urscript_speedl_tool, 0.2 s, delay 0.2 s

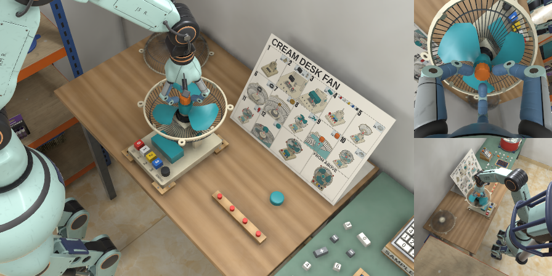R -60 960 821, 0 100 0, -92 0 40, 37, tips 0 -27 132, 23 14 133, -23 13 133. Base. Camera 1168, 0 81 58, 100 0 0

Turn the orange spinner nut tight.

speedl(in_tool([0.000, 0.000, 0.000, 0.00, 0.00, 0.20]), a=5)
rq_move(216)
set_thumb([0.000, 0.007, -0.001])
set_index([-0.018, -0.010, 0.000])
set_middle([0.016, -0.011, 0.001])
set_base([0.000, 0.000, 0.00])
